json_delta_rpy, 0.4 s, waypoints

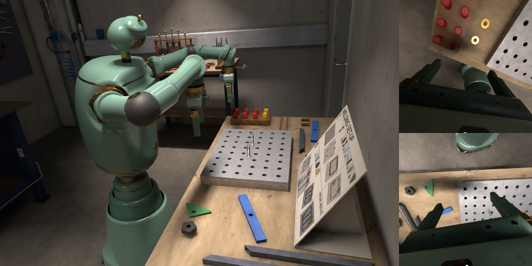R 397 -203 229, 0 0 -100, 0 100 0, 110. L 495 272 173, 0 0 -100, 0 -100 0, 110. Base. Camera 557 -1214 674, -14 90 -42, 99 11 -10

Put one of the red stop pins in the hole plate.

{"right": {"position": {"x": 0.0, "y": -0.8, "z": -0.2}, "rotation": {"roll": 0.1, "pitch": 0.0, "yaw": 0.0}}, "left": {"position": {"x": 0.0, "y": -0.8, "z": 0.2}, "rotation": {"roll": 0.1, "pitch": 0.0, "yaw": 0.0}}, "base": {"forward": 37.1, "left": -36.3, "turn_left": -6.2}}
